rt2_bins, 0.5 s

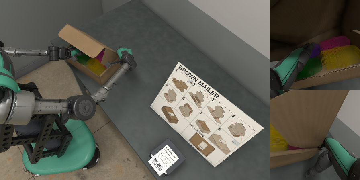R 577 -59 875, 8 20 -98, 39 89 21, 96, tips 15 -13 123, 21 106 124, 4 106 125, -13 107 121, -28 105 102. L 414 77 866, 21 -11 -97, -88 -44 -14, 30, tips 56 -104 74, 27 -144 97, 4 -154 101, -18 -145 97, -39 -120 89. Base. Camera 198 -655 1794, 31 38 -87, 79 -61 2

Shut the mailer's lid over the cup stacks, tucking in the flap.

0 128 128 128 128 128 128 0 128 128 128 128 128 128 128 128 128 128 128 128 128 128 128 128 125 133 128 128 128 176 128 128 128 128 128 128 128 128 128 128 128 128 128 128 128 128 128 128
